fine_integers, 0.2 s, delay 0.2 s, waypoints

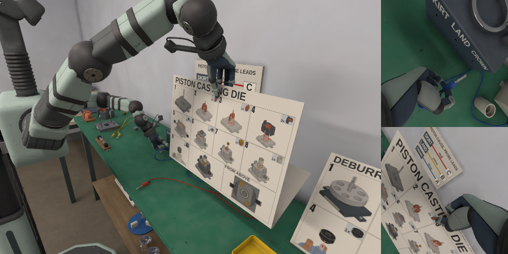R 462 -540 447, 7 0 -100, 96 25 7, 0, tips 13 32 104, 18 42 106, 4 40 103, -9 38 101. L 555 -106 60, 31 -87 -38, -19 -45 87, 3, tips 16 -28 90, 15 -48 91, 5 -38 52, -8 -36 47. Base. Camera 75 -927 570, 56 74 -38, 80 -60 0
46195,-54046,44657,18847,24440,730,0,1293,3230,10369,1805,4237,10559,397,4001,10319,-950,3839,10141,55548,-10609,6030,19832,49,4435,275,1601,-2782,9000,1522,-4849,9117,523,-3784,5216,-834,-3636,4689,0,0,0

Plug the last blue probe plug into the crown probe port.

46164,-54047,44847,18831,24424,730,0,1560,7037,7866,1373,1570,8964,436,2695,9416,-902,3521,9980,57548,-10617,4630,20261,3228,4571,0,1737,-3697,8615,1722,-4049,8717,524,-3685,5269,-831,-3547,4684,22,72,-3
